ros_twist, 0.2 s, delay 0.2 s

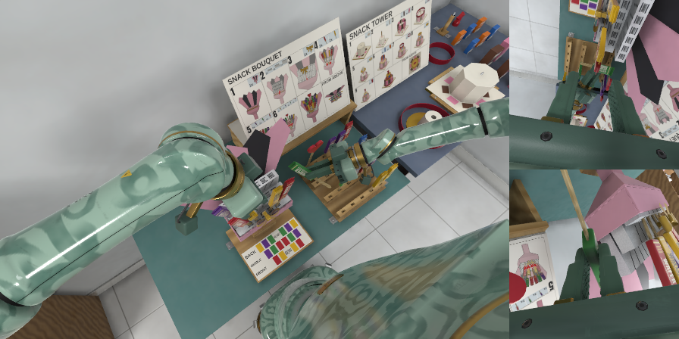R 387 -182 191, 41 79 -46, -77 57 30, 12. L 354 24 438, 0 -35 -94, 100 -1 0, 34. Base. Camera 190 105 905, 38 -21 -90, -58 -82 -5

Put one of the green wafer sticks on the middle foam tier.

right_twist: {linear: {x: -0.027, y: -0.013, z: 0.102}, angular: {x: 0.20, y: -0.36, z: 0.52}}
right_gripper: {position: 0.011}
left_twist: {linear: {x: -0.004, y: -0.170, z: -0.017}, angular: {x: -0.21, y: 0.00, z: 0.04}}
left_gripper: {position: 0.034}
cmd_vel: {linear: {x: 0.000, y: 0.000}, angular: {z: 0.00}}
